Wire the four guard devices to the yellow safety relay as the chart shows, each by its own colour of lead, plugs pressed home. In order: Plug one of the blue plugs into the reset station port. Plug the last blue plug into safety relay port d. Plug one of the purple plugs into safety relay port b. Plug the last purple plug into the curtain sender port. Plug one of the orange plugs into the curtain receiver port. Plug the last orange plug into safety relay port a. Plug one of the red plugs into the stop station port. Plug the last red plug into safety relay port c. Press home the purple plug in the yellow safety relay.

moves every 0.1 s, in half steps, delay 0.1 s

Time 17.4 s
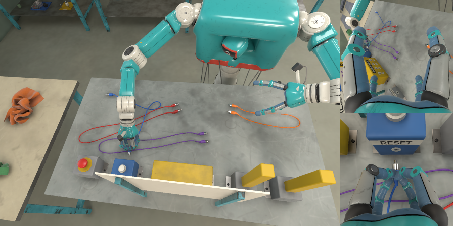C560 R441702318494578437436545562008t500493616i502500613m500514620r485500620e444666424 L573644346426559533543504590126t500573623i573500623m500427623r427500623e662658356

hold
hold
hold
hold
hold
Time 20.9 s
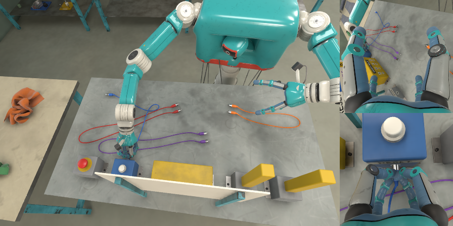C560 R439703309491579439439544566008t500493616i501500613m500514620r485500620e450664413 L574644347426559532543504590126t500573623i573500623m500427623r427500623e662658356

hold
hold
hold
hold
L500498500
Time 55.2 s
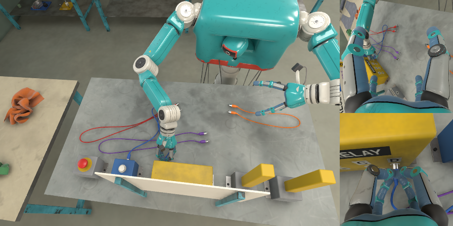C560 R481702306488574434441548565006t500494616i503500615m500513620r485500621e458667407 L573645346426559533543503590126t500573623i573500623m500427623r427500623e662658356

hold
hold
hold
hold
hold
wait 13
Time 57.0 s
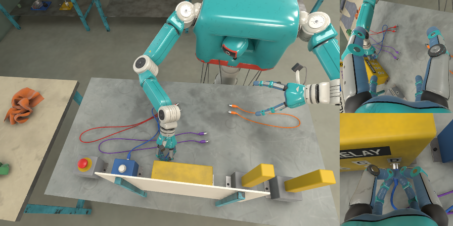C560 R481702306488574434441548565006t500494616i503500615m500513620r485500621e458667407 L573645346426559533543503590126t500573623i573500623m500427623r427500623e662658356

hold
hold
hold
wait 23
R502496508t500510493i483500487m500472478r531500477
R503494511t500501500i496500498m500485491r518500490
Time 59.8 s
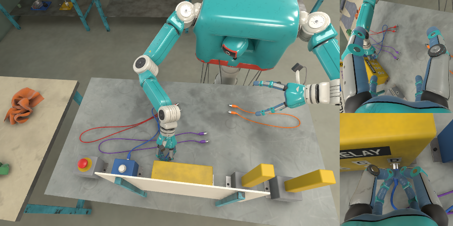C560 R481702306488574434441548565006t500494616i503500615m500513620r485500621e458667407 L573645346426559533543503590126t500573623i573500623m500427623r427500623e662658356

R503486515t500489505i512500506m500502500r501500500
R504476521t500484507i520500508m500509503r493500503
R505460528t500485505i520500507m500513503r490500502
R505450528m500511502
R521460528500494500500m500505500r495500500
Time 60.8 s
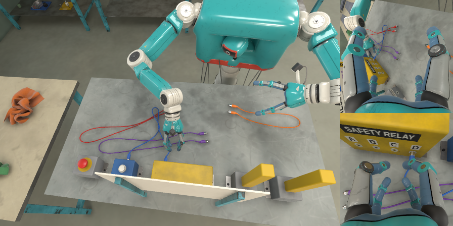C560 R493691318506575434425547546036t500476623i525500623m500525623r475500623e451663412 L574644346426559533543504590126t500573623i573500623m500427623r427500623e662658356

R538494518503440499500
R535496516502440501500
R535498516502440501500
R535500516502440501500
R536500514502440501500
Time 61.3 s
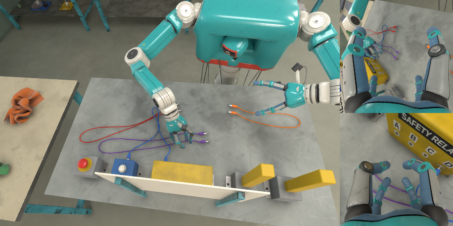C560 R504691322539576448411546501036t500476623i525500623m500525623r475500623e449661414 L573644346426559533543504590126t500573623i573500623m500427623r427500623e662658356

R534500513501440503500
R534502513501438503500
R536506514501438503500
R536510514501440503500
R538514515500440504500
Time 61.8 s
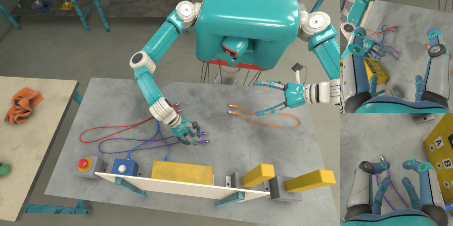C560 R514693326560578481426545450036t500476623i525500623m500525623r475500623e458661405 L574644346426559533543504590126t500573623i573500623m500427623r427500623e662658356

R540520514500440504500
R542526515501444503500
R538536515499462502500
R528540512499480502500
R514526508
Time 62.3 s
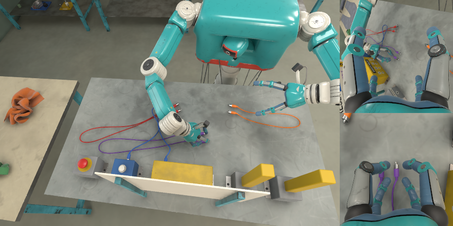C560 R523701330561579505450543425036t500476623i525500623m500525623r475500623e469661397 L574644346426559533543504590126t500573623i573500623m500427623r427500623e662658356

hold
hold
hold
R499512497500500500500
R500524496500498500500
R499526497
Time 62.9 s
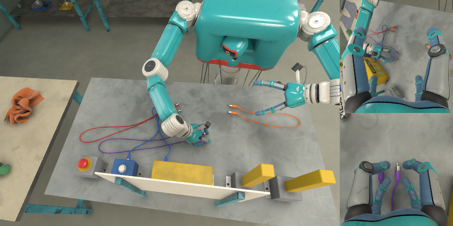C560 R524704330561579506452543424036t500476623i525500623m500525623r475500623e471663397 L574644346426559533543504590126t500573623i573500623m500427623r427500623e662658356

R500520500
R501514503
R501510503t500504500i495500500m500495500r504500500
R500506500t500505500
R500506500m500496500r504500500
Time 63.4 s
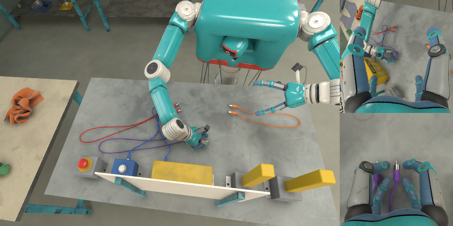C560 R524710330561579506452543423034t500476623i524500623m500524623r476500623e473665396 L574644346426559533543504590126t500573623i573500623m500427623r427500623e662658356

Rt500503499i494500498m500495499r504500499
Rt500508496i488500494m500489495r510500496
Rt500504500i496500500m500497500r502500501
Ri498500502m500502501r497500502
R501500503t500500502i501500503
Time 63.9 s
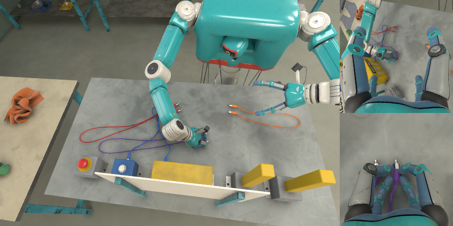C560 R524711330561579506452543424018t500485622i514500621m500517622r483500622e474665396 L574644346426559533543504590126t500573623i573500623m500427623r427500623e662658356

Rt500500499i499500499m500497499r502500499
Rt500510494i485500491m500484492r515500492
Rt500519488i473500480m500471481r528500482
Rt500524483i468500472m500464470r535500472
Rt500517487i474500477r535500472
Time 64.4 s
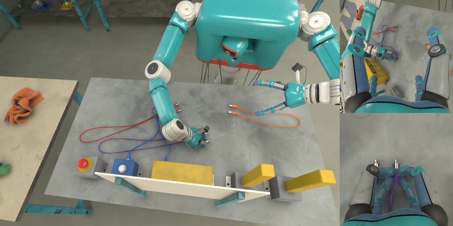C560 R524711330561579506452543423008t500493618i506500618m500515621r484500621e474665396 L574644346426559533543504590126t500573623i573500623m500427623r427500623e662658356

Rm500467472
Ri476500479
hold
hold
R498474499500502500500t500514489
R493450496500508500500
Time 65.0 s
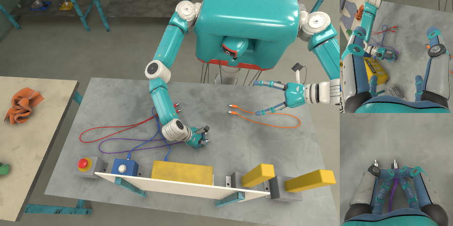C560 R524711330561579506452543424005t500495617i505500617m500513621r484500621e473665396 L574644346426559533543504590126t500573623i573500623m500427623r427500623e662658356

R487444490500526500500m500468473
R485458487500546500500
R483472486501556498500e456512532
R483482486501556498500e460512533
R485488487498556499500e462508529
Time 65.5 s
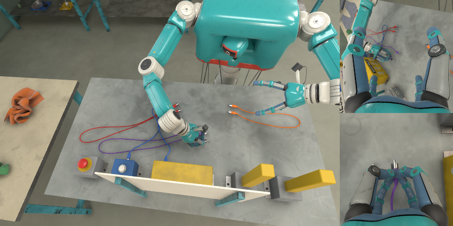C560 R521701326561579489432544441004t500495617i504500616m500512621r484500621e465663400 L573644346426559533543504590126t500573623i573500623m500427623r427500623e662658356

R486490488498558499500
R485492489501558498500
R486494488501558498500m499468473r535499472
R488496489500558500500m499468473r535499472
R486498488498558499500m499468473r535499472
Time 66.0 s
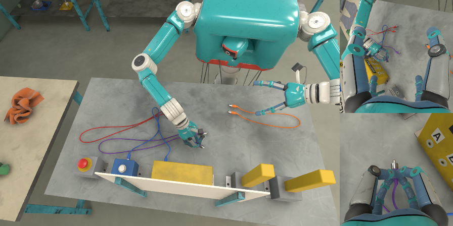C560 R516699321545578457411544488004t500495617i504500616m500512621r484500621e457664407 L574644346426559533543504590126t500573623i573500623m500427623r427500623e662658356

R487498486498558499500m499468473r535499472
R487500486500558500500m499468473r535499472e513510494
R488500484500558500500m499468473r535499471e520512489
R487504486500558500500m499468473r535499471e527514485
R487504483498558499500m500468472r535500472
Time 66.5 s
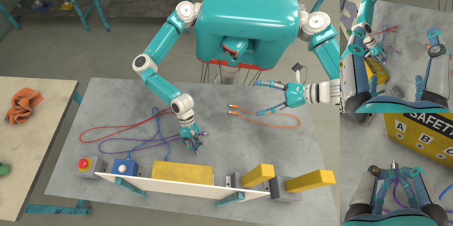C560 R512700316517578440417544534004t500495617i504500616m500512621r484500621e460666405 L574644346426559533543504590126t500573623i573500623m500427623r427500623e662658356

R486506480498556499500
R488510477500542500500
R490512478500526500500
R492508486500512500500
hold
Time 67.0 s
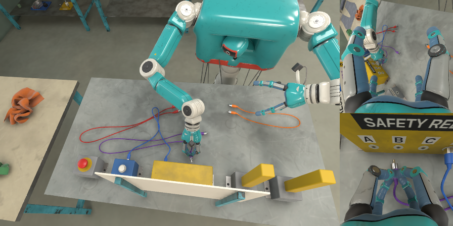C560 R508702311494578438435544562004t500495617i504500616m500512621r484500621e467667401 L574644346426559533543504590126t500573623i573500623m500427623r427500623e662658356

hold
hold
R500496500500502500500
R500496496498506499500
R501496491497508501500
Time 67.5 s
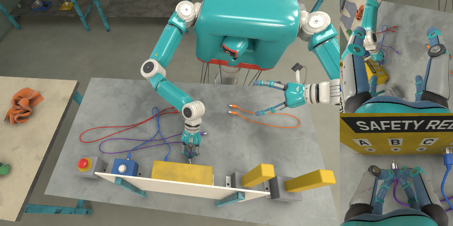C560 R508703310493578438437544563004t500495617i504500616m500512621r484500621e468667401 L573644346426559533543504590126t500573623i573500623m500427623r427500623e662658356

R501494491499510502500
R500494493500510500500
R500496493498510499500
R498496492
R499496490
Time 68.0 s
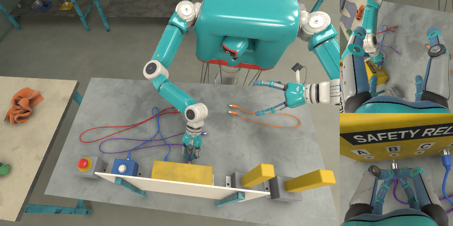C560 R507703307487577438442545568004t500495617i504500616m500512621r484500621e471667398 L573644346426559533543504590126t500573623i573500623m500427623r427500623e662658356

R501496491
R500496493
R500496493
R499496490500502500500
R502496489
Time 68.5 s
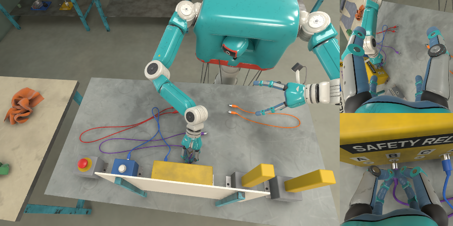C560 R507703304487577438443545568004t500495617i504500616m500513621r484500621e473666397 L573644346426559533543504590126t500573623i573500623m500427623r427500623e662658356

R502496489
R501498503500500500500
hold
R501498503
hold
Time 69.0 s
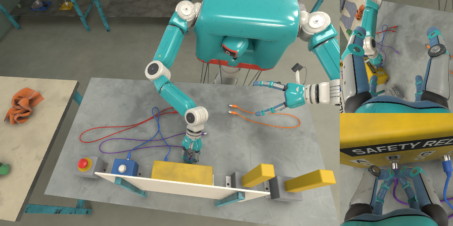C560 R507703304486577438443545569004t500495617i504500616m500512621r484500621e474666397 L573645346426559533543503590126t500573623i573500623m500427623r427500623e662658356

hold
R502496501
R502496497
R501496491498498499500
R500494488497498501500
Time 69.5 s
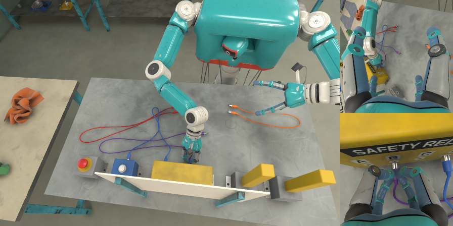C560 R507703304486578439443545569005t500495617i504500616m500513621r484500621e474666397 L574644346426559533543504590126t500573623i573500623m500427623r427500623e662658356

R500494484
R499494481
R501498503500500500500
hold
hold
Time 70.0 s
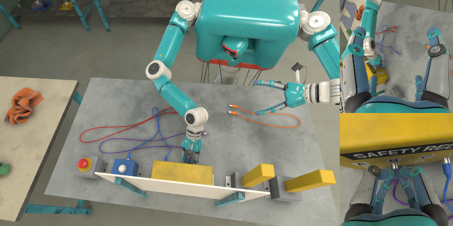C560 R507703303486577438443545569004t500495617i504500616m500512621r484500621e474665396 L573645346426559533543504590126t500573623i573500623m500427623r427500623e662658356

hold
R502498504
hold
R501496498
R501496494
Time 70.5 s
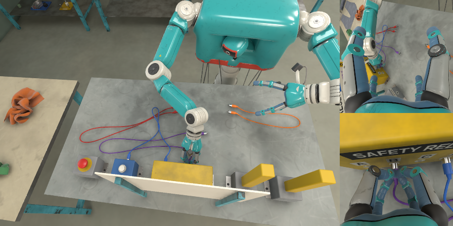C560 R507703303486577438443545569004t500495617i504500616m500512621r484500621e474665396 L573644346426559533543503590126t500573623i573500623m500427623r427500623e662658356

R502494489498498499500
R502494485
R501494482
R500496479
R501500498500500500500
